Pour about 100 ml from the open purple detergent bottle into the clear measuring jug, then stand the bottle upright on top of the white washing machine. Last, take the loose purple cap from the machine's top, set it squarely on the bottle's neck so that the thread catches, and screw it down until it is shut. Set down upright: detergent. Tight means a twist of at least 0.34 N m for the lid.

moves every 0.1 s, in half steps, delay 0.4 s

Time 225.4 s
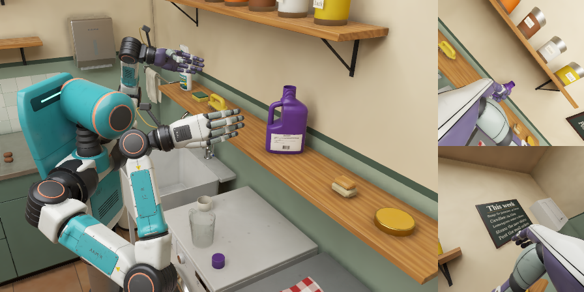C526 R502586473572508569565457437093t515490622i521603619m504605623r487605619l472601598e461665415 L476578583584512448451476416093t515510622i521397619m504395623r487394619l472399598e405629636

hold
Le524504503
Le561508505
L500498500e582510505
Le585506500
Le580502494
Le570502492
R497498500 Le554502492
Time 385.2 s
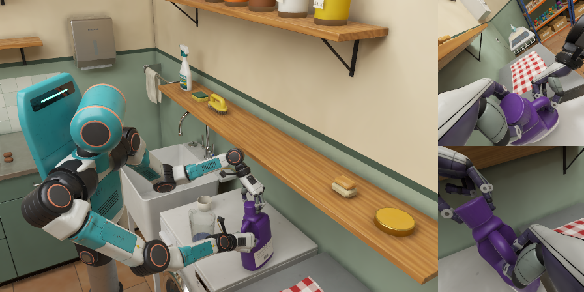C526 R527757567505557582600499494010t514532621i521555621m503561622r489564619l472559608e448702474 L533729581501600499428502570048t513480622i525415623m507419622r492471564l483469556e441707599

hold
hold
Lt498463484
hold
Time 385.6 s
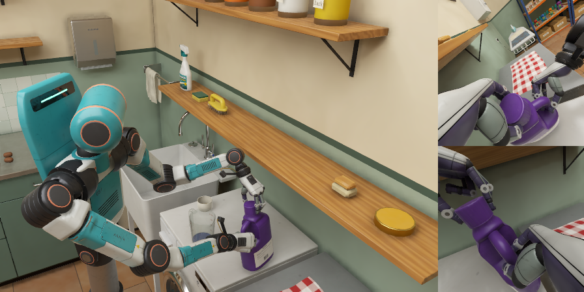C526 R527756567505557582600499494010t513533621i521555621m503561622r489564619l472559608e448702474 L533730581501600499428502570048t513480622i525415623m507419622r492471564l483469556e441707599

hold
Rt504539476i499490496
hold
hold
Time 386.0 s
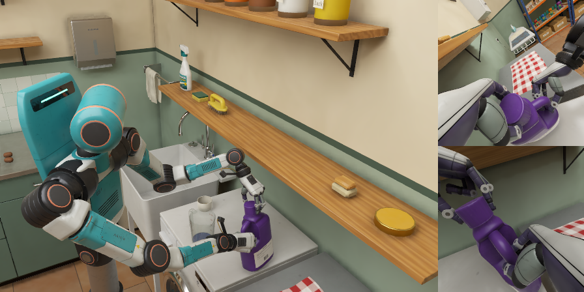C526 R527757567505557582600499494009t514533620i521555621m505560621r489565619l472559608e448702474 L534730581502600499428502570048t513480622i525415623m507419622r492471564l483469556e441707599

R502504488t502527487i500494498m500492497r500494498 L491506503505502507500
R502502488t500507498i500499500m500498499r500498500 L489500502505500507500
R504500488t500499500i500501500m500501500r500501500 L491494503505498505500t499462484
R504496488l500501500 L492488501505496505500
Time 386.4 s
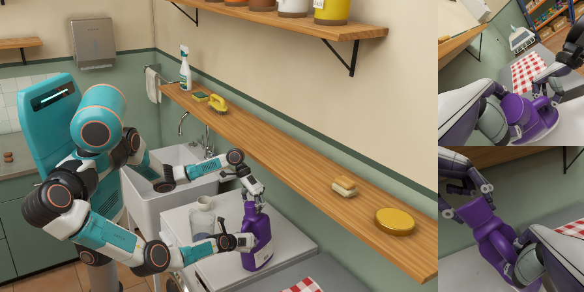C526 R527757567505557582600499494008t514534620i521555621m505560621r489565619l472559608e448702474 L534730581502600499428502570048t514480622i525415623m507419622r492471564l483469556e441707599

R504492490t500501499i500501500m500501500l500502500 L494484501503496505500
R501488492t499503499i500502501m500502500r500502500 L496480501504496503500
R500486486t499503498i500505501m500504500r500504500l500504500 L496476501504498501500
R500482476t500502498i500511501m500509500r500508500l500510500 L496476499502500500500t507461482i496528496m498521494
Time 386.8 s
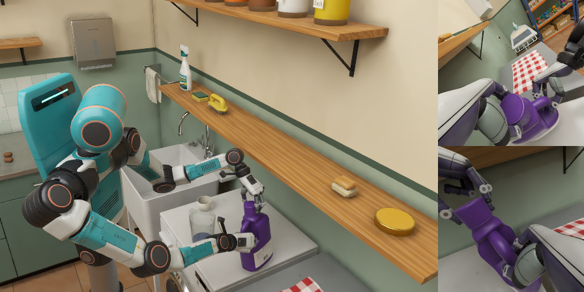C526 R527756567505557582600500494013t514530621i521555621m505561622r489565619l472559608e448702473 L533729581500600499425501566048t513480622i526416623m507419622r492471564l483469556e441707599

R500478465t501501498i500514501m499512501r499511500l500513500 L498476500
R499474457t501498499i500515501m499514502r499513501l500513500
R497470455t501494499i500513500m499513501r499513501l501512499 L500480502502502498500t500461483m500518495
R496468453t501492499i500512499m500512500r500512500l500511498 Lt497461482
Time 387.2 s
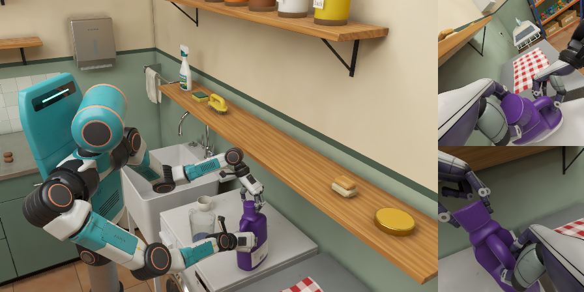C526 R527755566505557582600500494024t514522622i521559622m505564621r489569619l472563608e448702470 L532729581499600500422499563048t514480622i526416623m507419623r492471564l483469556e440708599

R490466450t501489500i500512500m500512500r500511500l501510498 L498478502t501461482m501518494
R485464447t500489501i500512499m500512500r500511500l500510497e504490428 L498480502
R479460442t500494501m500507500r500507500 L493482503
R476460435m500502500r500503500 L491482507
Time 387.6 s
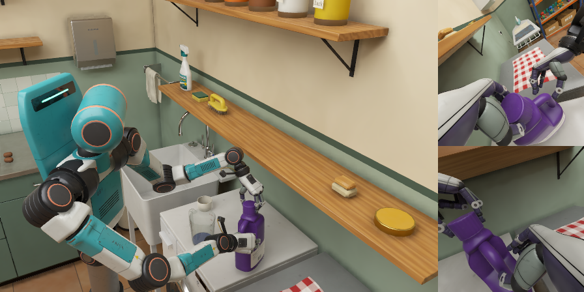C526 R527749557505557582600500494047t515516621i521576623m504580623r488584620l472579607e449703460 L532729582498600501422498563047t517481622i525416623m505422622r492471564l483469556e440707599

R475458433m500499500r500499500 L488484508
R474458437m500498500r500498500 L488474510
R475462441r500497500 L488474512
R479466446r500497500e492476438 L490480512
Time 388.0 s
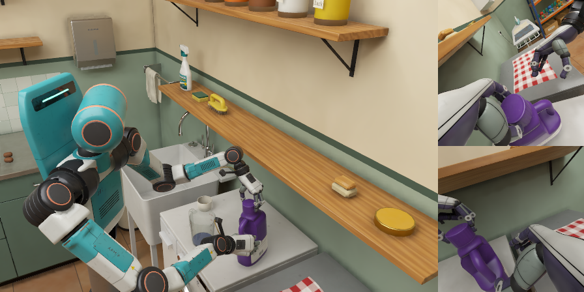C526 R524742545505557582600500494071t515505622i521589623m504592623r488596620l472590604e449701444 L532728583498600501423498563047t515481622i526417623m505422622r492471564l483469556e440707600

R483472457r500497500 L490488509
R487480467 L493486507
R491488482 L493486505
hold
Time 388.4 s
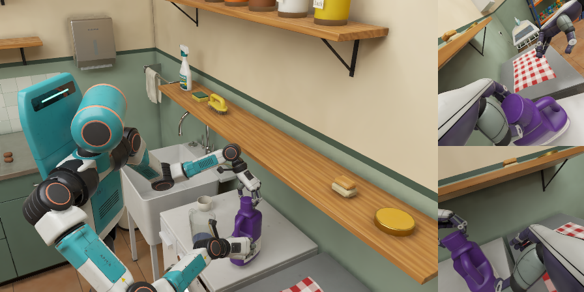C526 R519733531505557582600500494070t515505622i521590623m504590623r488593620l472590604e446699427 L529726585498600501423498563046t515481622i526417623m505423622r492471564l483469556e438706601

hold
hold
hold
hold
